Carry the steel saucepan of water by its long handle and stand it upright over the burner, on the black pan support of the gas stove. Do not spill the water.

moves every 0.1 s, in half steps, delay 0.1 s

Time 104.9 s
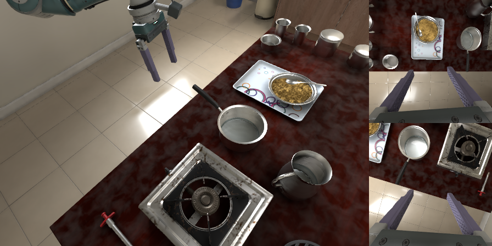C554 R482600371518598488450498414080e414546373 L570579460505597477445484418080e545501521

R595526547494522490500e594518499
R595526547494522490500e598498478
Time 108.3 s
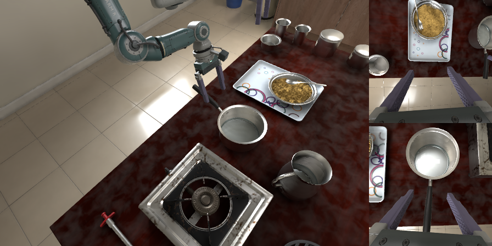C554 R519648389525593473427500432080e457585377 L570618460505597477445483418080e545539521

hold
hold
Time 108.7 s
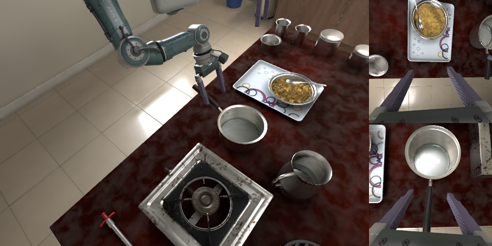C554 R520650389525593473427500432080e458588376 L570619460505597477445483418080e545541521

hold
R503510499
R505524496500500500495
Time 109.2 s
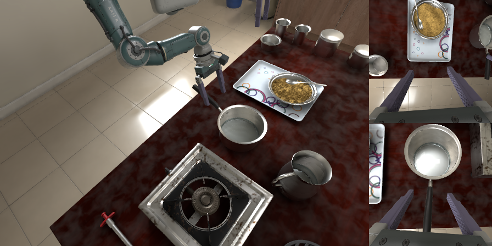C554 R520652389525593473427500432080e458588377 L570619460505597477445483418080e545541521

R516578484e520502522
R515582485501500498466e525502530
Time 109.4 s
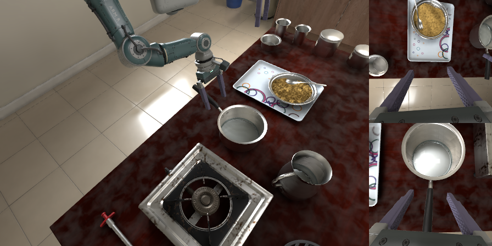C554 R521658388525593472427500432075e459588378 L570619460505597477445483418080e545541521

R511576488e529498530
R510560490501500498479e529496530
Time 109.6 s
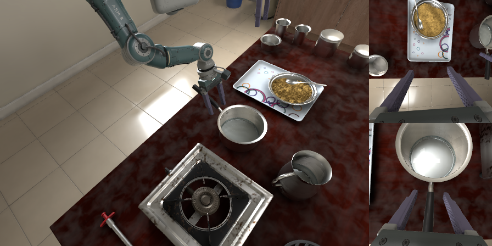C554 R523667386525593472427500432057e462588381 L570619460505597477445483418080e545541521

R509542491500500500500e525498525
R506528494e516498520
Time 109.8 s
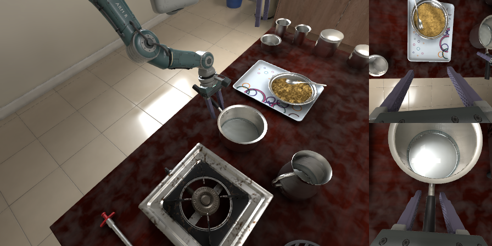C554 R524673385526593473427500432039e465588384 L570619460505597477445483418080e545541521

R502514496e509500509
Re503498504
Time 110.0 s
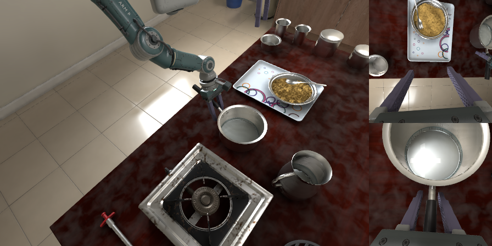C554 R525676385525593473427500432036e467588387 L570619460505597477445483418080e545541521

hold
R500500500500500500464
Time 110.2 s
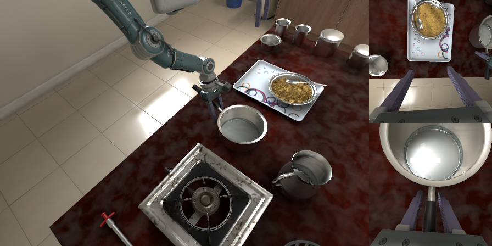C554 R525677384525593473427500432036e467588387 L570619460505597477445483418080e545541521

hold
hold
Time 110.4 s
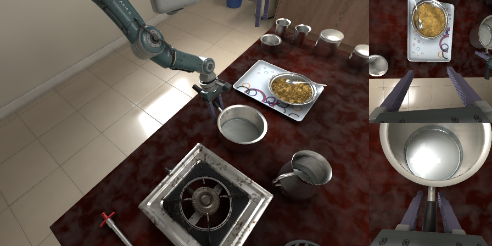C554 R525677384525593473427500432036e467588387 L570619460505597477445483418080e545541521

hold
hold
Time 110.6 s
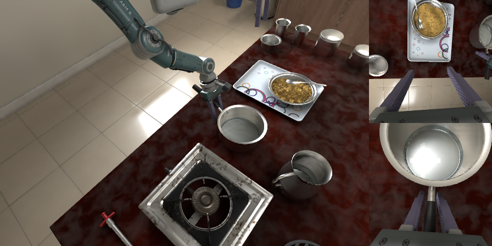C554 R525677384525593473427500432024e467588387 L570619460505597477445483418080e545541521

hold
hold
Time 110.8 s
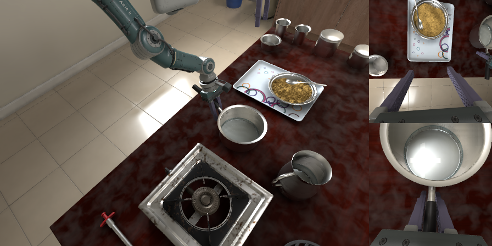C554 R525677384525593473427500432020e467588387 L570619460505597477445483418080e545541521

hold
R500492500
R500484500
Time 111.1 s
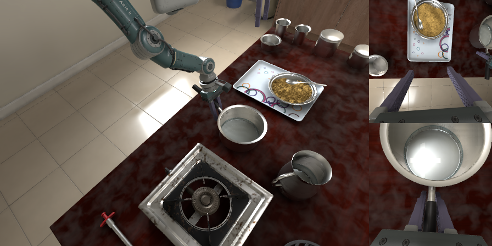C554 R525677384525593473427500432020e467588387 L570619460505597477445483418080e545541521

R500468500e500484466
R502460501e504478459
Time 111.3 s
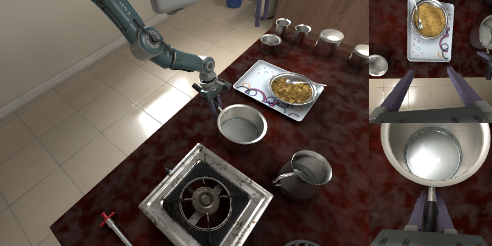C554 R524675385525593473427500432020e467587386 L570619460505597477445483418080e545541521

R505460496e504478463
R504466497e502484476
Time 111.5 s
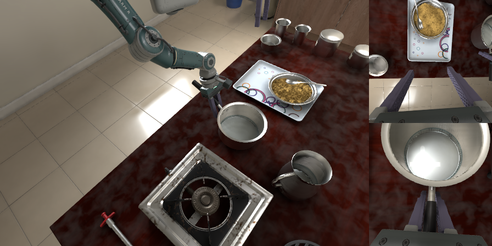C554 R524671385524593474427500432020e467585382 L570619460505597477445483418080e545541521

R503478499e501490489
Re499498497
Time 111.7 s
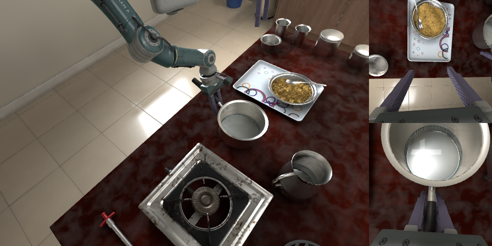C554 R524669385524594474427500432020e468584379 L570619460505597477445483418080e545541521

hold
R503496499496500495500
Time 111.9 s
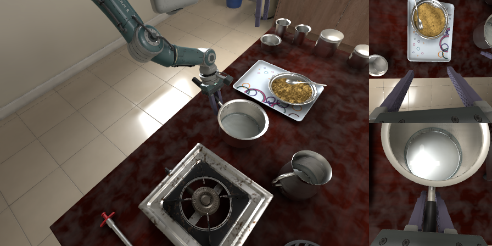C554 R524668385524594474427500432020e468583379 L570619460505597477445483418080e545541521

hold
R502496496496500495500
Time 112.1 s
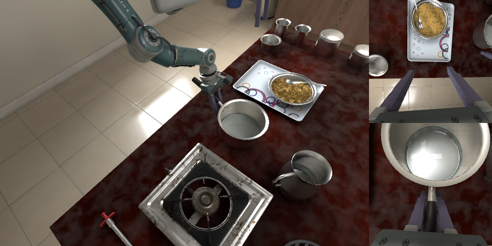C554 R524668385525593474427500432020e468583379 L570619460505597477445483418080e545541521

R502498496
R502496496496500495500
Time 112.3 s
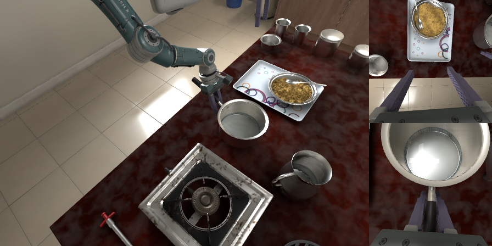C554 R524668385525593473427500432020e467583379 L570619460505597477445483418080e545541521

R503496499
hold
